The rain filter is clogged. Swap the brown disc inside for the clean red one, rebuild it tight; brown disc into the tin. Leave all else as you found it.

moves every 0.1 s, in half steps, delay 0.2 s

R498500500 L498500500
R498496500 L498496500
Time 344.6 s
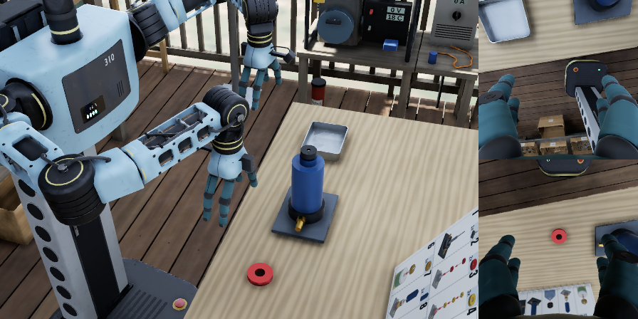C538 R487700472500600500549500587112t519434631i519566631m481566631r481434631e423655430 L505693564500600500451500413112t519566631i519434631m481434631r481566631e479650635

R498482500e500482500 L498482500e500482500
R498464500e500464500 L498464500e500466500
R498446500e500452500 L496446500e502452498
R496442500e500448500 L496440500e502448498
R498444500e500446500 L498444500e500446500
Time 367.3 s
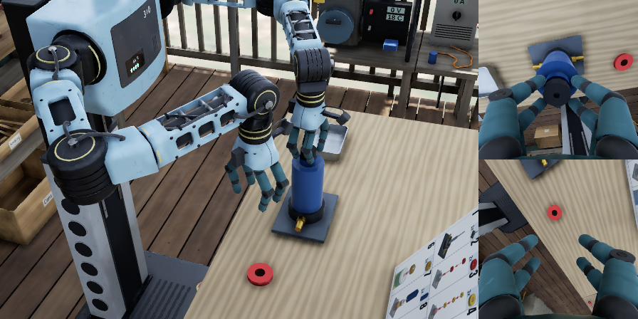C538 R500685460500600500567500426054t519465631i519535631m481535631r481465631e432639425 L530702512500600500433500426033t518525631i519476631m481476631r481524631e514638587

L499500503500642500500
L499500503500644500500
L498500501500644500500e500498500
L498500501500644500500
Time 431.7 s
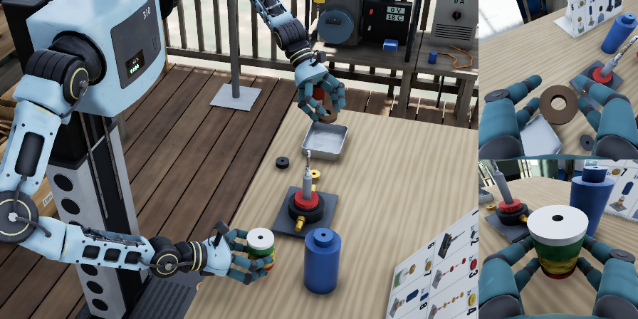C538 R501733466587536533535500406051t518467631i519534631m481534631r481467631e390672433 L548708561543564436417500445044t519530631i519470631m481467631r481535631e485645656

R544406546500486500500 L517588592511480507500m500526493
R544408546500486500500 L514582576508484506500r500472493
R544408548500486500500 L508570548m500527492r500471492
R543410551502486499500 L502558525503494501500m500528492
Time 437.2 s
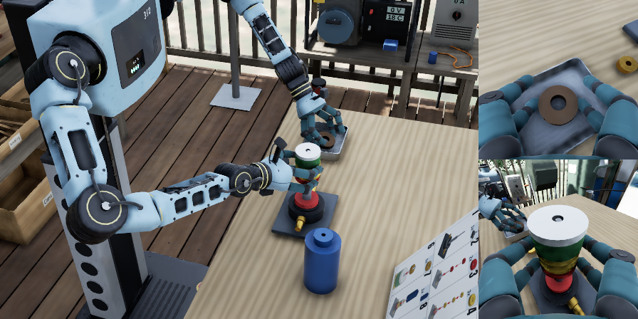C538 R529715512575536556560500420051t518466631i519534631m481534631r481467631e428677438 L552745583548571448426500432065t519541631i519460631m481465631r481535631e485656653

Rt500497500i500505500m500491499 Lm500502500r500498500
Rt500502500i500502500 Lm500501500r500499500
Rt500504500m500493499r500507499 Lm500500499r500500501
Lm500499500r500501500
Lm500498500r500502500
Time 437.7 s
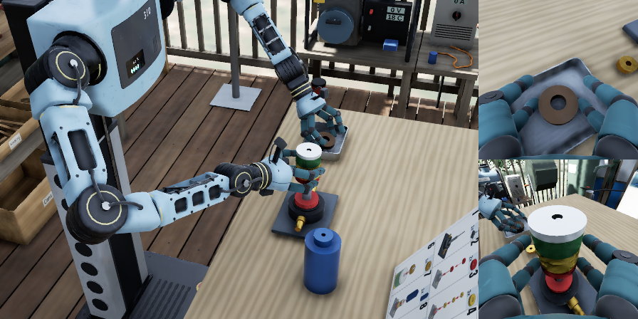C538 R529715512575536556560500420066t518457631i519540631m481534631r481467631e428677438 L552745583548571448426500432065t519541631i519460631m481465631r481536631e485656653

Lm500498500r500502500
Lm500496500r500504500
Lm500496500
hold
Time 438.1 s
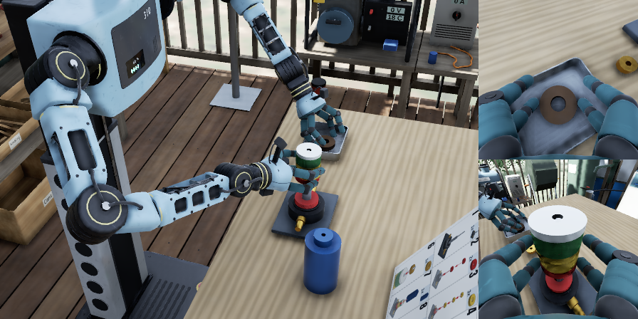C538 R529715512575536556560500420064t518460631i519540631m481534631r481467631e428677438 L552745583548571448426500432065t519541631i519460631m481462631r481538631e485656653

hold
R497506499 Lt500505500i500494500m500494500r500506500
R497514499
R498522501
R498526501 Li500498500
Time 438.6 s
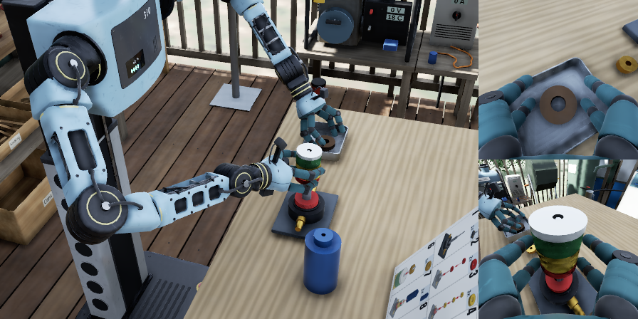C538 R529716512575536556560500420063t518460631i519540631m481534631r481467631e428677438 L552745583548571448426500432072t518544631i519456631m481456631r481544631e485656653

R498530501 Lt500501500
R498536501
R498540501
R498542501
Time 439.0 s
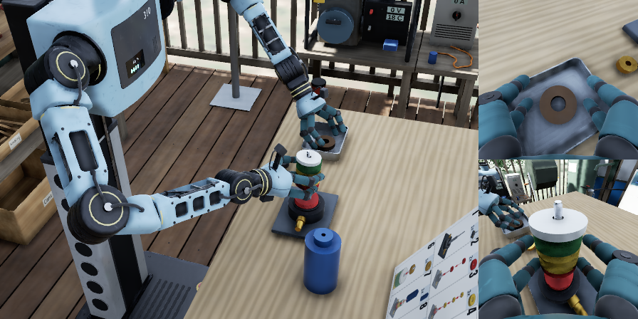C538 R529721512575536556560500420063t518460631i519540631m481534631r481467631e428679439 L552745583548571448426500432076t518546631i519454631m481454631r481546631e485656653

R497540499
R497536499
R497530499
R498524501
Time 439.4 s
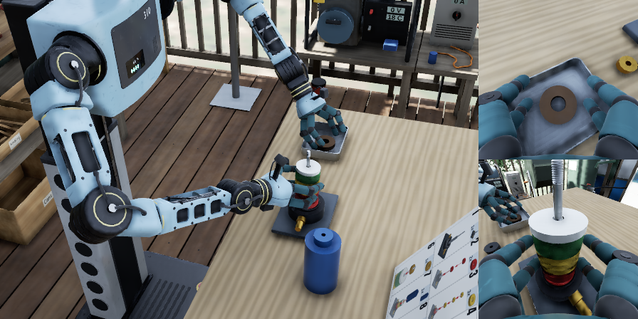C538 R529729512575535556560500420063t518460631i519540631m481534631r481467631e428681442 L552745583548571448426500432076t518546631i519454631m481454631r481546631e485656653

hold
R498506501
hold
hold
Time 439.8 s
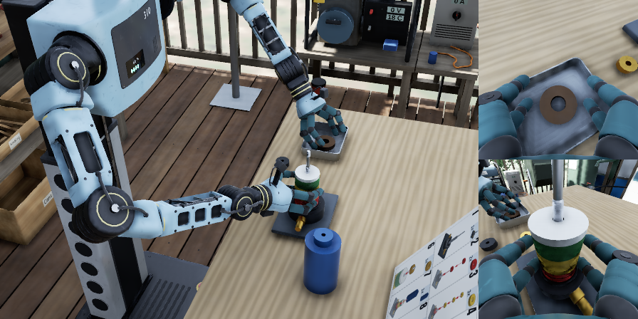C538 R529731512575535556560500420063t518460631i519540631m481534631r481467631e428682443 L552745583548571448426500432076t518546631i519454631m481454631r481546631e485656653

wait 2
R496502499m500497500r500503500 L497480499
R495502498m500501500r500501500 L498458494503500501500e503464509
R494502496t500498500i500502500m500502500r500498500 L495430479511502509500e515448506
R492500494t500495500i500505500m500504500r500496500 L486418458522504520500
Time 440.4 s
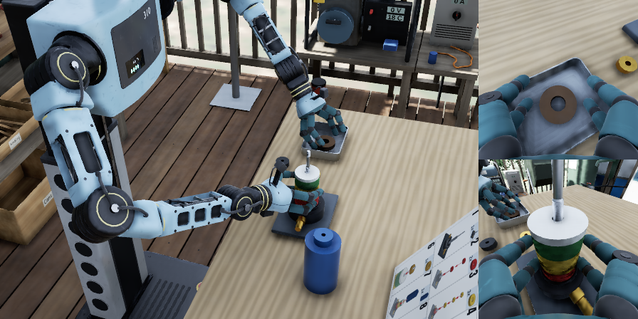C538 R529732512575536556560500420063t518460631i519540631m481534631r481467631e428682443 L552743583548571448426500432076t518546631i519454631m481454631r481546631e485654654

R478498484t500494500i500506500m500510500r500487500 L469434430538508536500
R460492471498500501500t500497500i500503500r500489500 L457460407550516546500
R437486448497500503500t500499500m500507500 L453488389559524549500
R425476424493502509500 L455508382563532548500e613514357
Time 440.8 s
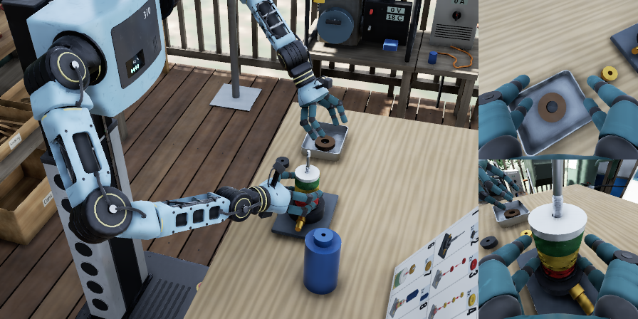C538 R527732510575536556560500420073t518455631i519544631m481540631r481460631e425682441 L549732575537583458425501434076t518546631i519454631m481454631r481546631e492648650

R438456405481504526500 L461526380561538540500
R459438394468506543500e507346415 L466536389554540534500
R479424384461510558500 L475544422538528523500
R488422379455512566500 L485544457521516512500
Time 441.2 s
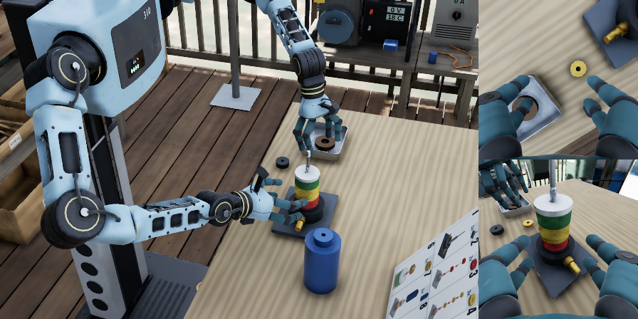C538 R516727497572546552558499419073t518455631i519545631m481544631r481455631e418667429 L542734557508599487414501450076t518546631i519454631m481454631r481546631e509652624

R493420382455510571500 L493534486
R503420391453504571500
R532428402453494571500
R566438420453484571500
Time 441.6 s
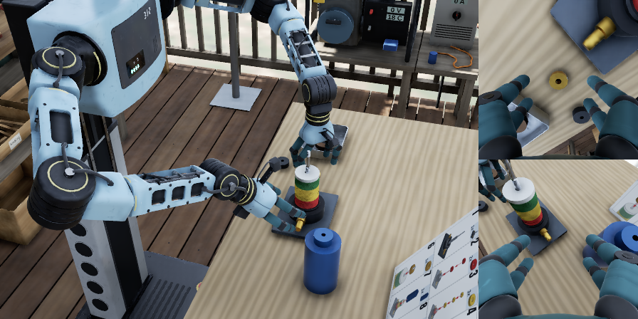C538 R514715476551580531552499415073t518455631i519545631m481545631r481455631e424645423 L539741549500600500409500459076t518546631i519454631m481454631r481546631e511655613

R597454443455472564500
R610470468460466554500
R585498488470472536500
R549518500481484519500
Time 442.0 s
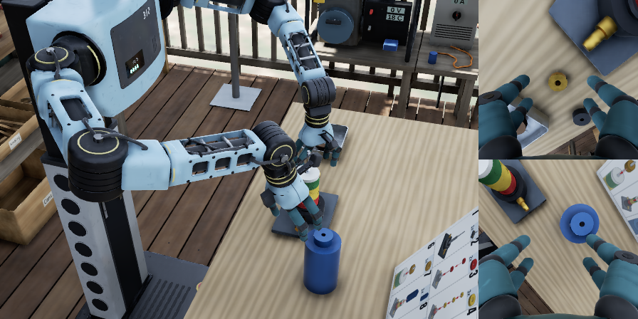C538 R524706461513599510561500421073t518455631i519545631m481545631r481455631e449639435 L539741549500600500409500459076t518546631i519454631m481454631r481546631e511655613

R519524500
L496498499
R502504499497498499500
hold
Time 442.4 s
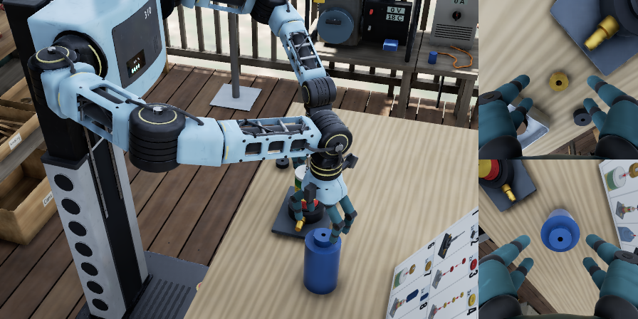C538 R533708460500600501569501428073t518455631i519545631m481545631r481455631e459640444 L539741549500600500409500459076t518546631i519454631m481454631r481546631e511655613

hold
L498504501t500495500i500505500m500505500r500495500
L498508501
L498512501t500495500m500505500
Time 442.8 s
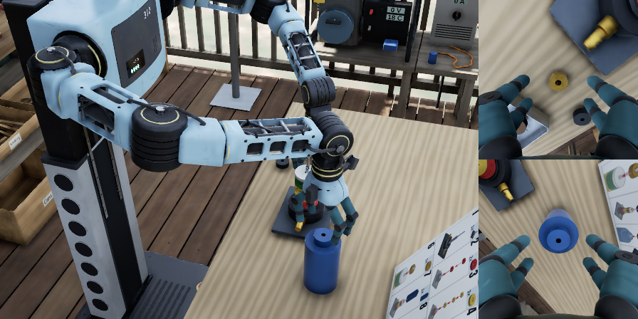C538 R533708460500600500570500428073t518455631i519545631m481545631r481455631e459640444 L539741549500600500409500459076t518546631i519454631m481454631r481546631e511655613

L498512501t500495500i500505500m500505500r500495500
L498512501t500495500i500505500m500505500r500495500
L498510501t500495500i500505500m500505500r500495500
L498510501t500495500i500505500m500505500r500495500
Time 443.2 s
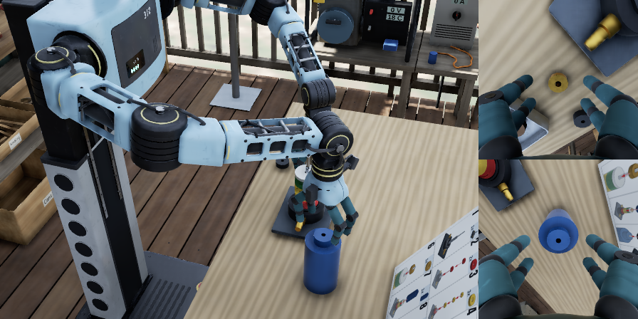C538 R533708460500600500570500428073t518455631i519545631m481545631r481455631e459640444 L539743549500600500409500459063t519539631i519460631m481460631r481540631e511656613

L498510501t500495500i500505500m500505500r500495500
L498512501t500495500i500505500m500505500r500495500
L499512503t500495500i500505500m500505500r500495500
L499512503t500495500i500505500m500505500r500495500
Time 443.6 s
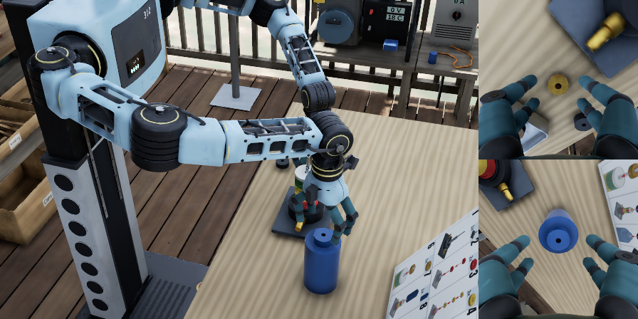C538 R533708460500600500570500428073t518455631i519545631m481545631r481455631e459640444 L539745549500600500409500459052t519533631i519465631m481466631r481534631e511657612

L498512501t500495500i500505500m500505500r500495500
L498512501t500495500i500505500m500505500r500495500
L498510501t500495500i500505500m500505500r500495500
L498510501t500495500i500506500m500505500r500494500
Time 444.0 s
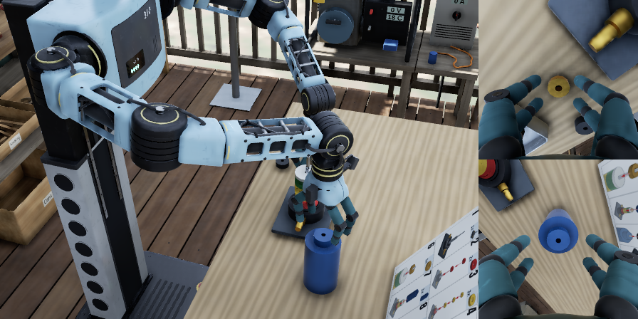C538 R533708460500600500570500428073t518455631i519545631m481545631r481455631e459640444 L539747549500600500409500459040t519527631i519471631m481471631r481529631e511658612

L498512501t500495500i500506500m500505500r500494500
L498512501t500495500i500506500m500505500r500494500
L498510501t500495500i500506500m500505500r500494500
L498506501t500495500i500506500m500505500r500494500
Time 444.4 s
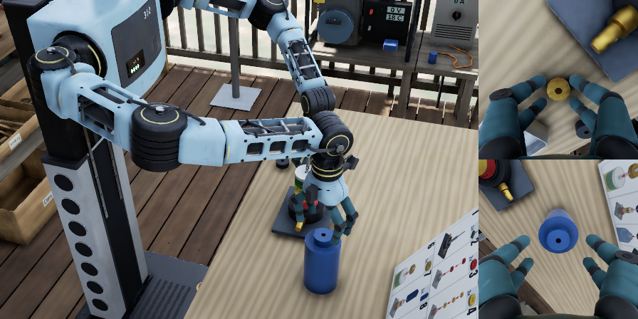C538 R533708460500600500570500428073t518455631i519545631m481545631r481455631e459640444 L539749549500600500409500459027t519521631i519477631m481477631r481523631e510659611

Lt500495500i500506500m500505500r500494500
Lt500495500i500506500m500505500r500494500
Lt500495500i500506500m500505500r500494500
Lt500499500i500501500m500505500r500499500
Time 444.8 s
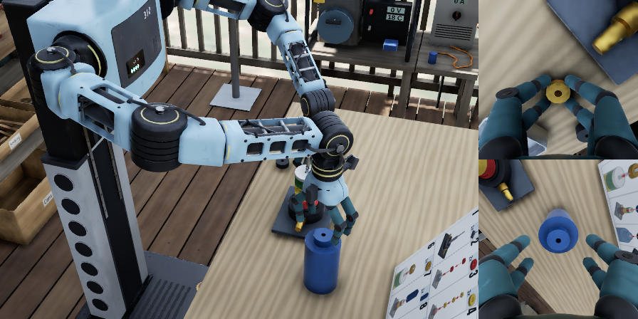C538 R533708460500600500570500428073t518455631i519545631m481545631r481455631e459640444 L539750549500600500409500459015t519515631i519484631m481483631r481516631e510660611

Lt500498499i500505498m500503499r500496498
Lt500494497i500511495m500508496r500490495
Lt500490496i500516493m500513494r500484493
Lt500493497i500512495m500510496r500488495
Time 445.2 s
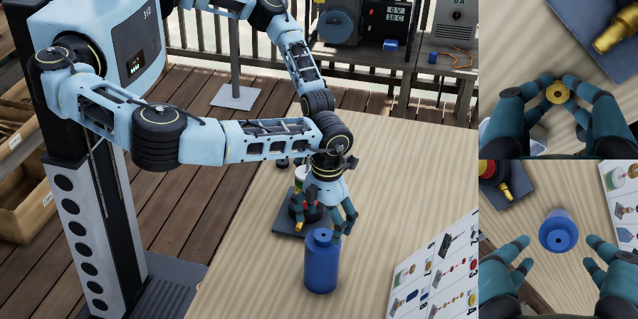C538 R533708460500600500570500428073t518455631i519545631m481545631r481455631e459640444 L539750549500600500409500459011t519513631i519486632m481485631r481514631e510660611

L498498501
L498482501
L500460500
L499426496500494500500
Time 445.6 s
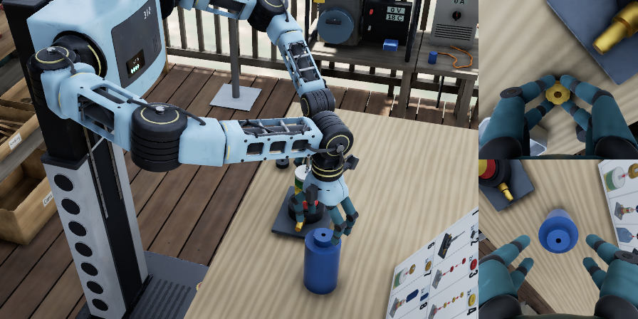C538 R533708460500600500570500428073t518455631i519545631m481545631r481455631e459640444 L539750549500600500409500459006t519510630i519488630m481487630r481512630e510659611

L497398491500484500500e511452519
L495380485500470500500t499494498i500512495m500511496r500487495
L492372477500460500500t499493497i500514494m500512495r500486494
L491370474501452502500t499492497m500513495r500485494
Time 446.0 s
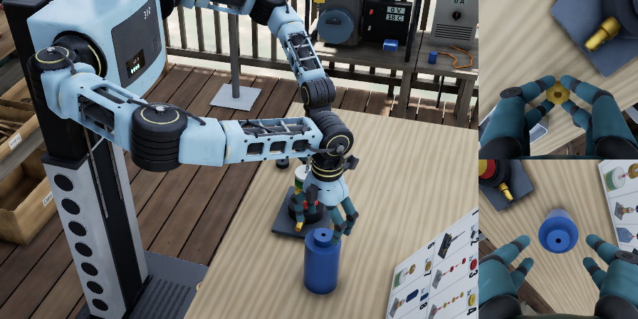C538 R533708460500600500570500428073t518455631i519545631m481545631r481455631e459640444 L539740549500600500410500456006t519510630i519488630m481487630r481512630e511655614

L490370472501450502500
L489372468501448502500e511450483
L489374462501446502500e511446477
Re501492502 L484388442501442502500
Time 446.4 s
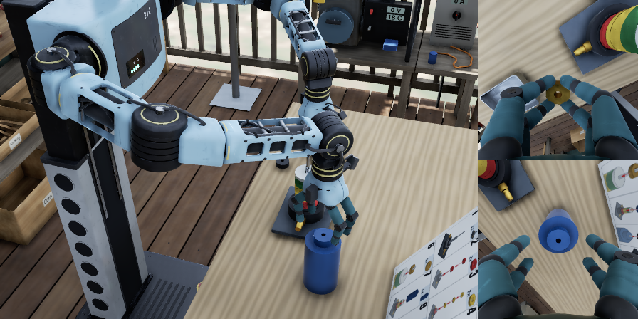C538 R533708460500600500570500428073t518455631i519545631m481545631r481455631e459640444 L538715544501600500427500432005t519510630i519489630m481488630r481511630e513644615

L478406419501440502500
L472438395500444500500
L470466383500448500500
L470488390500456500500
